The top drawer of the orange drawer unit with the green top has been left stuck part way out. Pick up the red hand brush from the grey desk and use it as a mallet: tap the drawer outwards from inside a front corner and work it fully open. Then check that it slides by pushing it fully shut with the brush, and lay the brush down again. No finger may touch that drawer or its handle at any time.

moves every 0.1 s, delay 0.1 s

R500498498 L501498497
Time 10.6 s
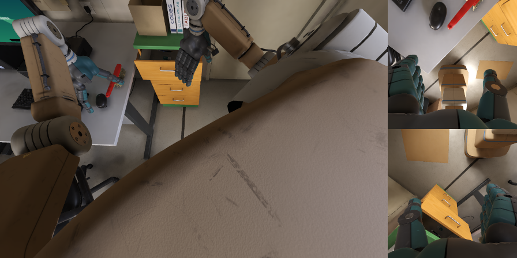C569 R502630382500600499427500431156t500404681i543593684m514593684r486593684l457593684e566593338 L390631345500600500573500569156t500597680i543407683m514407683r486407683l457407683e420576267 E457569

E507490
E523465
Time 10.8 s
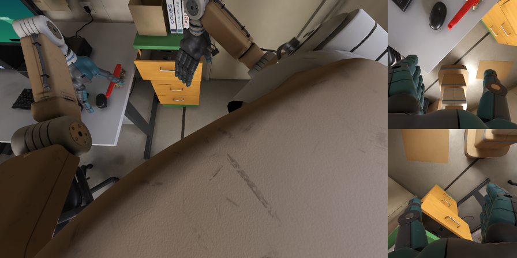C569 R502631382500600499427500431156t500404681i543593684m514593684r486593684l457593684e566594338 L390631345500600500573500569156t500597680i543407683m514407683r486407683l457407683e420576267 E457569

E544432
E562403
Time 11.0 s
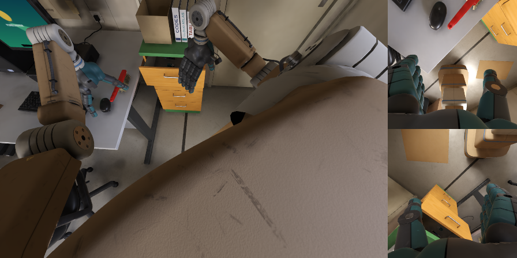C565 R509632380500600499424500435156t500404681i543593684m514593684r486593684l457593684e571595334 L396632349500600500576500565156t500597680i543407683m514407683r486407683l457407683e422577270 E460564

E571390
E567397
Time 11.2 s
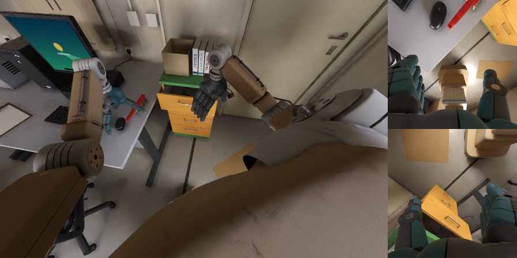C553 R529636375500600499416500446156t500404681i543593684m514593684r486593684l457593684e584599320 L412636359500600500584500554156t500597680i543407683m514407683r486407683l457407683e427581277 E467552

E551422
hold
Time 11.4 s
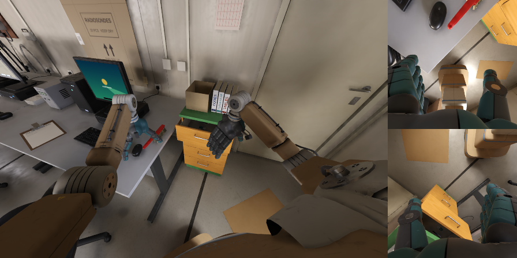C540 R550640367500600499409500459156t500404681i543593684m514593684r486593684l457593684e596603305 L432640368500600500591500541156t500597680i543407683m514407683r486407683l457407683e435585285 E476539

hold
hold
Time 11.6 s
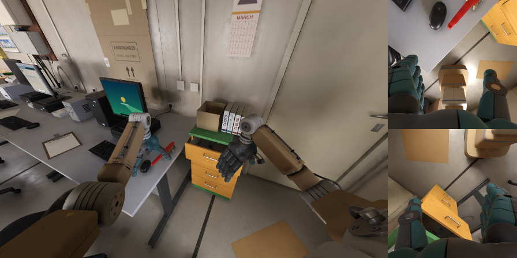C534 R558642363500600499407500464156t500404681i543593684m514593684r486593684l457593684e600605298 L441642372500600500593500536156t500597680i543407683m514407683r486407683l457407683e438587288 E479534

hold
hold
hold
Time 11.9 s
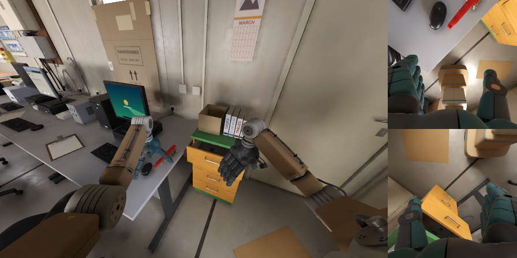C534 R559642362500600499406500465156t500404681i543593684m514593684r486593684l457593684e601605297 L442643372500600500594500535156t500597680i543407683m514407683r486407683l457407683e439587289 E480533

hold
R495498503502501502500 L496497499501500500500
R488498509503503505500 L491495500502499501500
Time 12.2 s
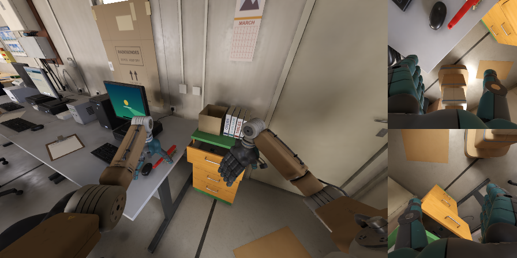C534 R559642362500600499406499465156t500404681i543593684m514593684r486593684l457593684e601605297 L442643372500600500594500535156t500597680i543407683m514407683r486407683l457407683e439587289 E480533

R477497517504506508500 L485491501502498501500
R468494523505508512500 L479488503503497501500
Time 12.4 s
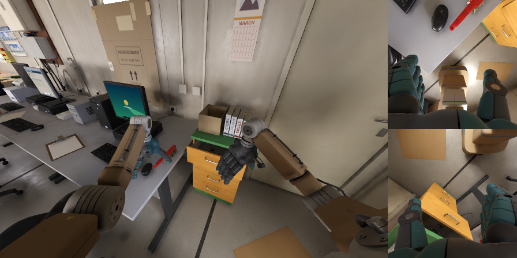C534 R556642365495600502405496468156t500404681i543593684m514593684r486593684l457593684e600606298 L439642373499600502593500536156t500597680i543407683m514407683r486407683l457407683e438588289 E480533

R460490528506509514500 L472485505504497502500
R455486530505510515500 L468483505505497503500
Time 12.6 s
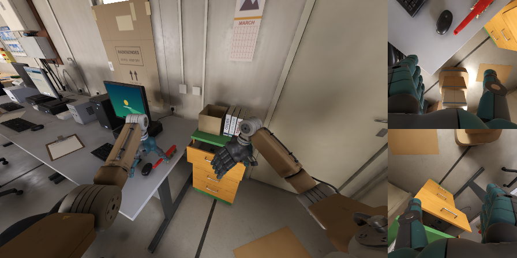C534 R548641371486599506404488474156t500404681i543593684m514593684r486593684l457593684e597606300 L434639374498600504592500538156t500597680i543407683m514407683r486407683l457407683e436587289 E480533

R452480529503511514500 L464479505506496504500
R452475526501511512500 L460477504506495504500
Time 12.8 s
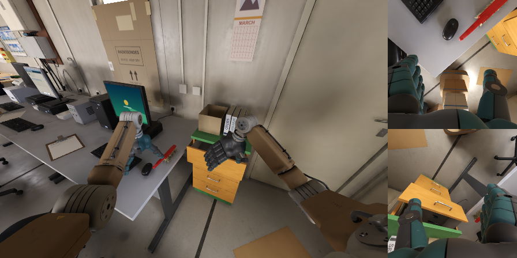C534 R538639378476597510404478481156t500404681i543593684m514593684r486593684l457593684e593606303 L427636376495600508592501540156t500597680i543407683m514407683r486407683l457407683e433587288 E480533

R451471521500510510500 L457475503506495504500
R450469518498509508500t500502500i500498500m500498500r500498500l500498500 L456473503507495505500
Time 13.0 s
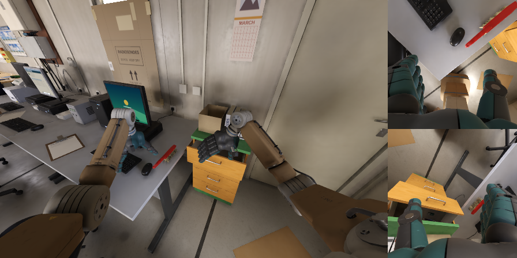C534 R525632385468594513405469491156t500404681i543593684m514593684r486593684l457593684e582605311 L416630377491599513589502545156t500597680i543407683m514407683r486407683l457407683e426586288 E480533

R450468516497508507500t500503501i500499500m500499500r500499500l500499500 L455471502507495506500
R450467515497508507500t500510504i500496501m500496501r500496501l500496501 L455470500507495506500
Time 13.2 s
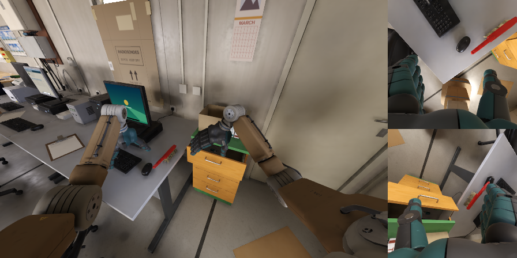C534 R517627388465593512406465497156t500405681i543592684m514592684r486592684l457592684e578604314 L409625378488598517588503547156t500597680i543407683m514407683r486407683l457407683e424586287 E480533

R450467514498508507500t500503500i500496500m500496500r500496500l500496500 L456469498507495505500
R450467514498508508500t500505499i500493500m500493500r500493500l500493500 L458469497507495505500
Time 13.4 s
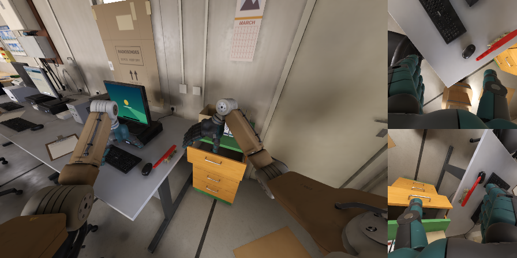C534 R506620391461591512408461503156t500408682i543591684m514591684r486591684l457591684e569601319 L399619378483596521586504551156t500597680i543407683m514407683r486407683l457407683e420585287 E480533

R450468514498509508500t500505499i500499500m500499500r500499500l500499500 L460470496507495506500
R451469515499509509500t500506502i500498501m500498501r500498501l500498501 L463471495506496506500
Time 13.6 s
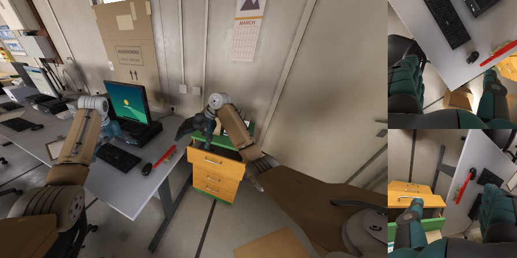C534 R496614395457589513411456510150t500411682i543586684m514586684r486586684l457586684e561598323 L391613378479594525584504554156t500597680i543407683m514407683r486407683l457407683e415584286 E480533

R451469516500509509500t500498498i500499499m500499499r500499499l500499499 L467473494505496505500
R451469516499510509500t500502498i500493499m500493499r500493499l500493499 L471474494505496504500
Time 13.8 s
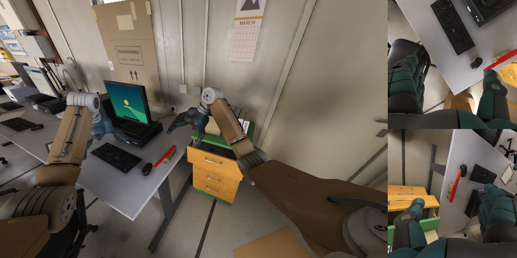C534 R485608398452587514415451516147t500414682i543587684m514587684r486587684l457587684e554594326 L383607377474592528582505557156t500597680i543407683m514407683r486407683l457407683e411584285 E480533

R451467514499510509500t500507498i500491499m500491499r500491499l500491499 L476478494504497504500
R452466511499510509500t500509499i500489500m500489500r500489500l500489500 L481482494503498504500
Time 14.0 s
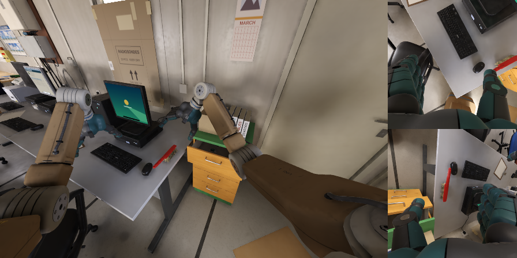C534 R474601402448584517419446524143t500414681i543583684m514583684r486583684l457583684e546589329 L377602377471591531580506559156t500597680i543407683m514407683r486407683l457407683e408582284 E480533

R457467508499509507500t500510499i500488500m500488500r500488500l500488500 L488486495503498503500
R464471504499507506500t500510500i500489500m500489500r500489500l500489500 L492491496
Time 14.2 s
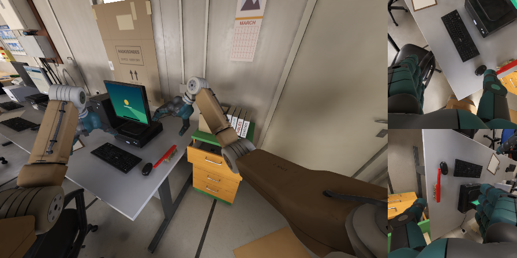C534 R464594405445581519425442530131t500420681i543576684m514576684r486576684l457576684e539584330 L373598376468589532580506560156t500597680i543407683m514407683r486407683l457407683e406582283 E480533

R474478501500505504500t500503500i500499500m500499500r500499500l500499500
R484485500500503503500t500510501i500497500m500497500r500497500l500497500 L500497499
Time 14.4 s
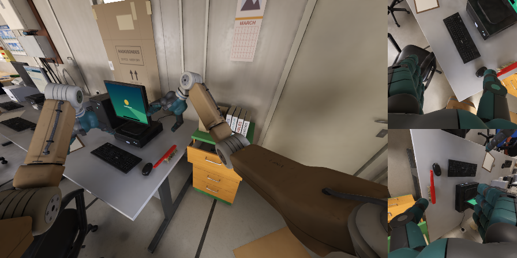C534 R457589406443580521428440534119t500425681i543570684m514570684r486570684l457570684e534579332 L372597375467589533579506561156t500597680i543407683m514407683r486407683l457407683e405582282 E480533

R494492500t500501500
Rt500503500i500496500m500496500r500496500l500496500
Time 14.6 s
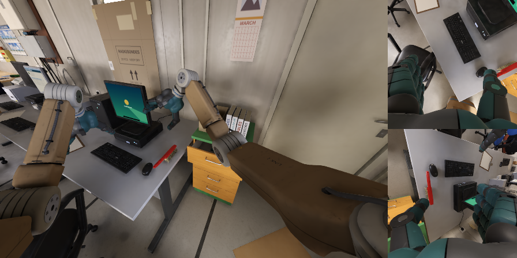C534 R454586406443579522429439536117t500427681i543570684m514570684r486570684l457570684e531577332 L372597375467589533579506561156t500597680i543407683m514407683r486407683l457407683e405581282 E480533

Rt500500499i500500499m500500499r500500499l500500499
Rt500511500i500496500m500496500r500496500l500496500 L502498498
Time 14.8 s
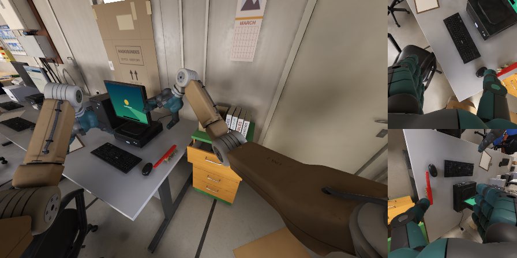C534 R453586406443579522429439536114t500428681i543568684m514568684r486568684l457568684e530577332 L372597375467589533579506561156t500597680i543407683m514407683r486407683l457407683e404581282 E480533

R501498498t500500499i500498500m500498500r500498500l500498500
Rt500504500i500497500m500497500r500497500l500497500
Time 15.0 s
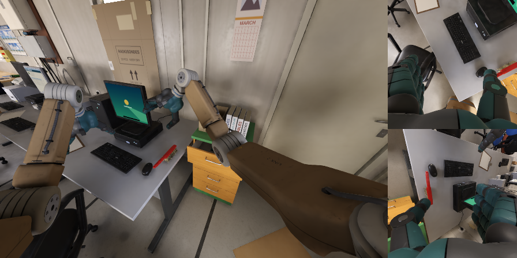C534 R453586406442579522430439536110t500431681i543567683m514567683r486567683l457567683e530577332 L372597375467589533579506561156t500597680i543407683m514407683r486407683l457407683e404581282 E480533

R501498498t500498499i500499500m500499500r500499500l500499500 L502498498
R502497497t500499500i500501500m500501500r500501500l500501500 L502497497
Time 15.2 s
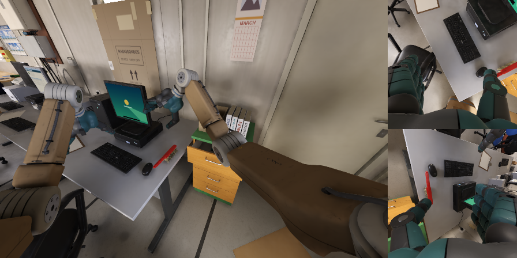C534 R453586406442579522430439536108t500432681i543566683m514566683r486566683l457566683e530577332 L372597375467589533579506561156t500597680i543407683m514407683r486407683l457407683e404581282 E480533

Ri500501500m500501500r500501500l500501500
hold
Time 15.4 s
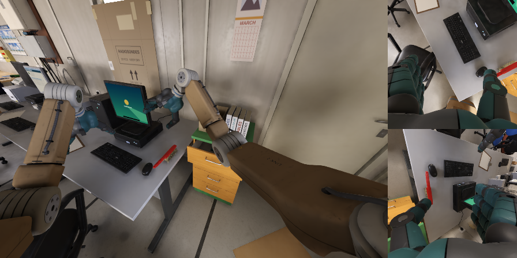C534 R453586406442579522430439536109t500431680i543566683m514566683r486566683l457566683e531577332 L372597375467589533579506561156t500597680i543407683m514407683r486407683l457407683e404581282 E480533

R501498498
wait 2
R501501498 L502500498
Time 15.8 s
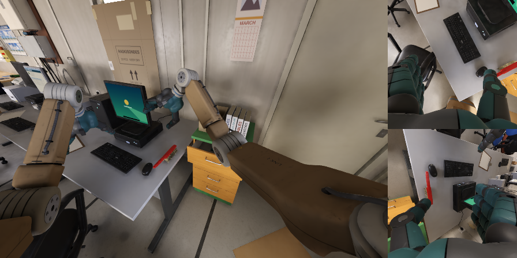C534 R453586406442579522430439536110t500431681i543566683m514566683r486566683l457566683e531577332 L372597375467589533579506561156t500597680i543407683m514407683r486407683l457407683e404581282 E480533

R501505498e497501502 L502504498e502502504
R501510498e497507502 L501510499e502507504
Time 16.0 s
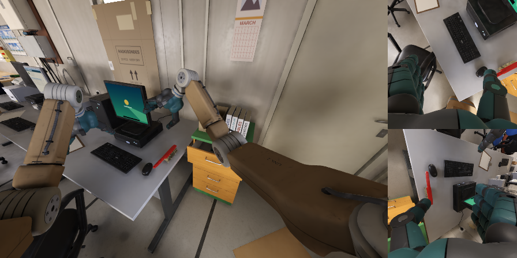C534 R453587406442579522430439536110t500431681i543566683m514566683r486566683l457566683e531577332 L372597375467589533579506561156t500597680i543407683m514407683r486407683l457407683e404582282 E480533

R501515499e497511502 L501515499e501512504
R501518499e497514502 L501517499e501515504
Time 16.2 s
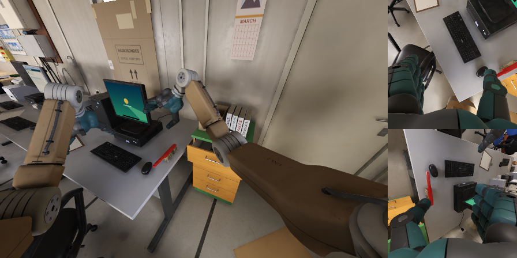C534 R453586406442579522430439536110t500431681i543566683m514566683r486566683l457566683e531577332 L372597375467589533579506561156t500597680i543407683m514407683r486407683l457407683e404581282 E480533

R501522498e497518501 L501522498e501519503
R501525498e498520501 L501526498e502521502
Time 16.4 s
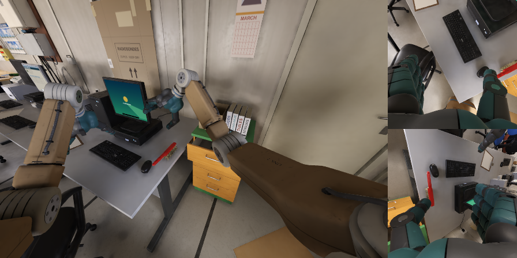C534 R454587405443579522429439536110t500431681i543566683m514566683r486566683l457566683e531578331 L372597375467589533579506561156t500597680i543407683m514407683r486407683l457407683e404582282 E480533

R501524498e497519501 L501524499e502520503
R501520498e497517502 L501520499e501517504
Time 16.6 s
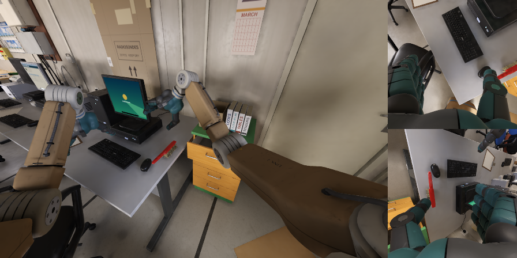C534 R454588405443579522429439536110t500431681i543566683m514566683r486566683l457566683e531577331 L372599374467589533579506561156t500597680i543407683m514407683r486407683l457407683e405581282 E480533

R501518498e497516502 L501518499e501516504
R501519499e497516502 L501518498e501516504
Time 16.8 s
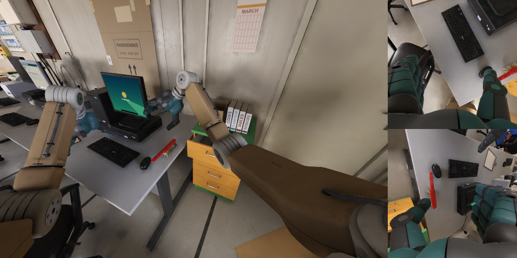C534 R454588405442579522430439536110t500431681i543566683m514566683r486566683l457566683e531578331 L372599374467589533579506561156t500597680i543407683m514407683r486407683l457407683e405582281 E480533

R501519499e497515503 L501518498e501516504
R501517499e497515503 L501517499e501516504
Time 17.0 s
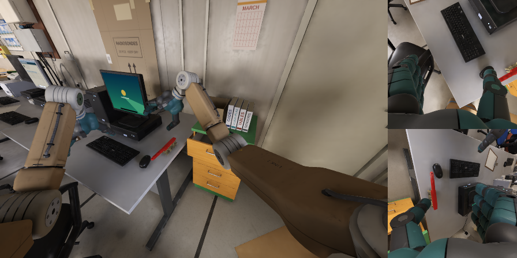C534 R454588405442579522430439536110t500431681i543566683m514566683r486566683l457566683e531578331 L372599374467589533579506561156t500597680i543407683m514407683r486407683l457407683e405582281 E480533

R501518498e497516503 L501518499e501517504
R502519498e497517503 L501518498e501517504
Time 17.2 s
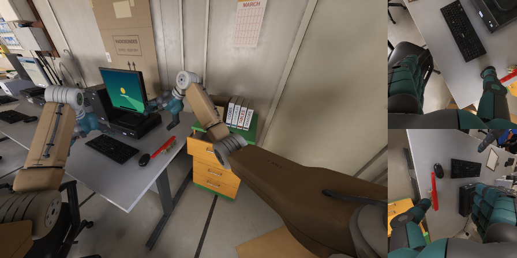C534 R454588405442579522430439536110t500431681i543566683m514566683r486566683l457566683e531578331 L373599374467589533579506561156t500597680i543407683m514407683r486407683l457407683e405582281 E480533

R501520498e497517502 L501520498e501518504
R501518499e497516503 L501519499e501517504
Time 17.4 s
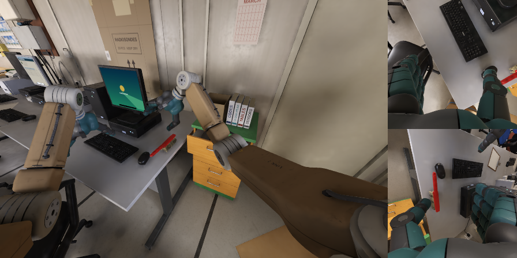C534 R454588404443579522430439536110t500431681i543566683m514566683r486566683l457566683e531578331 L373599373467589533579506561156t500597680i543407683m514407683r486407683l457407683e405583281 E480533

R501518499e497516503 L501518499e501517505
R501519499e497517503 L501518499e500517504
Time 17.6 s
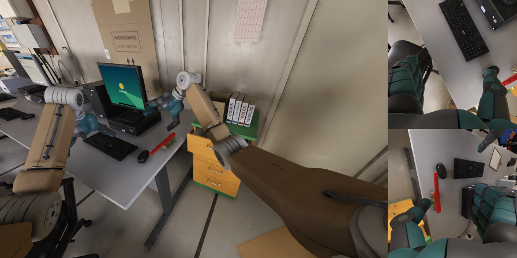C534 R454588404442579522430439536110t500431681i543566683m514566683r486566683l457566683e531579330 L373599373467589533579506561156t500597680i543407683m514407683r486407683l457407683e405583281 E480533

R501519498e497517503 L501519498e500517504
R501518498e497516503 L501518498e500517504
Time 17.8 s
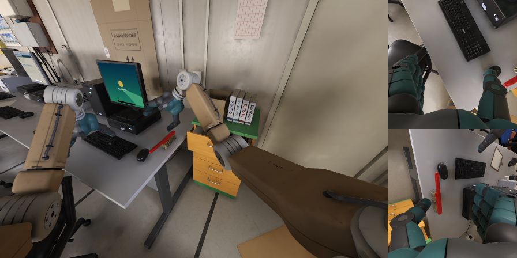C534 R454588403442579522430439536110t500431681i543566683m514566683r486566683l457566683e532579330 L373599372467589533579506561156t500597680i543407683m514407683r486407683l457407683e405583280 E480533

R501516498e497516504 L501516499e500516505
R501517499e497517504 L501517499e500517505
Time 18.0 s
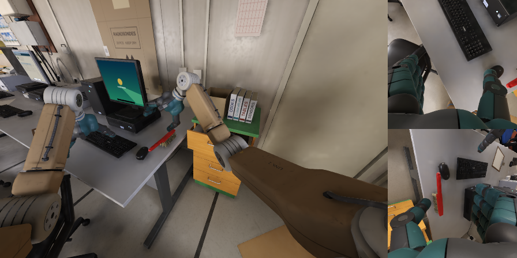C534 R455588403443579522430439536110t500431681i543566683m514566683r486566683l457566683e532580330 L373599372467589533579506561156t500597680i543407683m514407683r486407683l457407683e405584280 E480533

R501519499e497518503 L500519499e500519504
R501519499e498518503 L500519499e500519504
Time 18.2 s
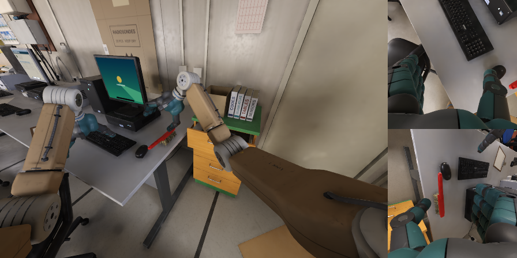C534 R455588402443579522430439536110t500431681i543566683m514566683r486566683l457566683e532580330 L374599371467589533579506561156t500597680i543407683m514407683r486407683l457407683e405584280 E480533

R501519499e498518503 L501518498e500518504
R501517499e498517504 L501516498e500517505
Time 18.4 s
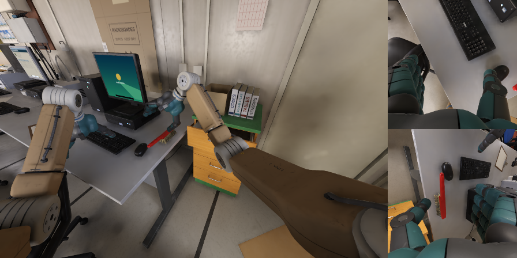C534 R455588401442579522430439536110t500431681i543566683m514566683r486566683l457566683e532580329 L374599371467589533579506561156t500597680i543407683m514407683r486407683l457407683e404584279 E480533

R502516498e497517504 L501517499e500517505
R501517498e497517504 L501517499e500518505
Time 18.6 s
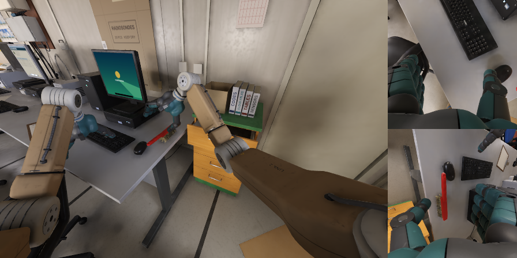C534 R455588401442579522430439536110t500431681i543566683m514566683r486566683l457566683e533581329 L374599370467589533579506561156t500597680i543407683m514407683r486407683l457407683e404585279 E480533

R501516499e497517504 L501516499e499518505
R501514499e497516505 L500513498e499517506
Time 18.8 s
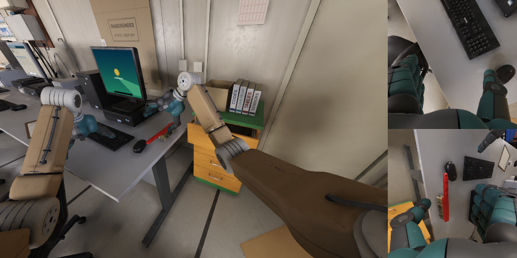C534 R456588400443579522430439536110t500431681i543566683m514566683r486566683l457566683e533581329 L374599369467589533579506561156t500597680i543407683m514407683r486407683l457407683e404585278 E480533

R501509498e497513505 L501509499e499513506
R501504498e497506504 L501504499e500506505
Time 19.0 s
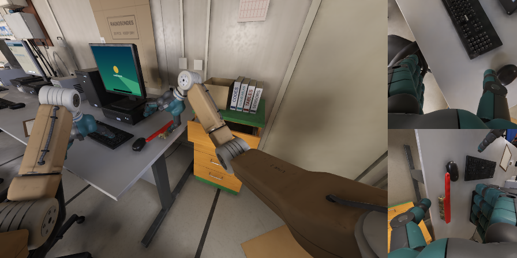C534 R456587399443579522430439536110t500431681i543566683m514566683r486566683l457566683e533581329 L375597368467589533579506561156t500597680i543407683m514407683r486407683l457407683e404585278 E480533

L501499499
R501498498
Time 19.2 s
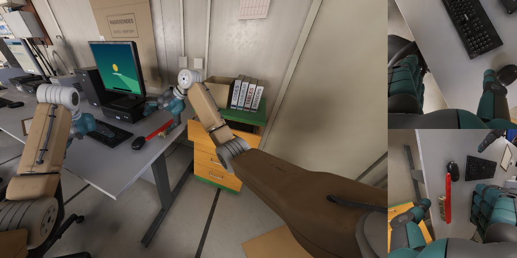C534 R456585398443579522430439536110t500431681i543566683m514566683r486566683l457566683e534581329 L375596367467589533579506561156t500597680i543407683m514407683r486407683l457407683e404585278 E480533

hold
hold
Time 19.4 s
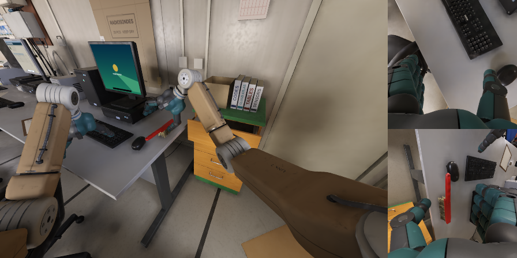C534 R456585398442579522430439536110t500431681i543566683m514566683r486566683l457566683e534581329 L375596368467588533579506561156t500597680i543407683m514407683r486407683l457407683e404585278 E480533

hold
R498504500499501499500t500503500i500496500m500496500r500496500l500496500
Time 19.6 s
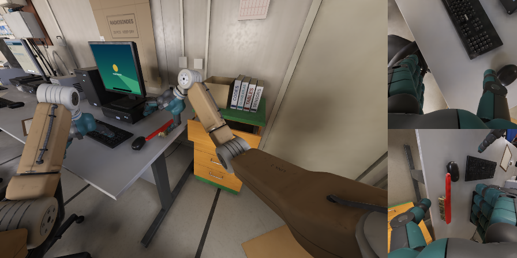C534 R456585398442579522430439536110t500431681i543566683m514566683r486566683l457566683e534582329 L375596368467589533579506561156t500597680i543407683m514407683r486407683l457407683e404585278 E480533

R494510501499501498500t500508500i500491500m500491500r500491500l500491500
R490517503499500497500t500512500i500488500m500488500r500488500l500488500
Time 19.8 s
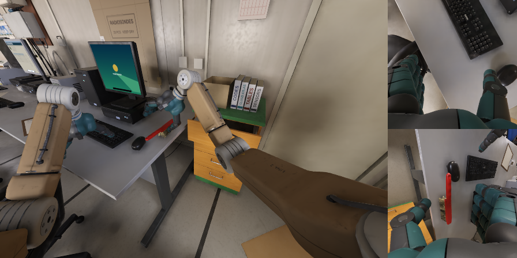C534 R455587399443580522429440537108t500431681i543565683m514565683r486565683l457565683e533581329 L375596368467589533579506561156t500597680i543407683m514407683r486407683l457407683e404585278 E480533

R487523505498500496500t500512500i500488500m500488500r500488500l500488500
R486526506498501496500t500512500i500488500m500488500r500488500l500488500
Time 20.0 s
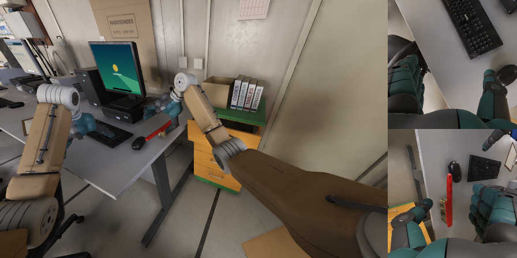C534 R453592400445581521428442537094t500437681i543557683m514557683r486557683l457557683e530581328 L375596368467589533579506561156t500597680i543407683m514407683r486407683l457407683e404585278 E480533

R486525505499501496500t500512500i500495500m500495500r500495500l500495500
R487524504499501496500t500505500i500495500m500495500r500495500l500495500
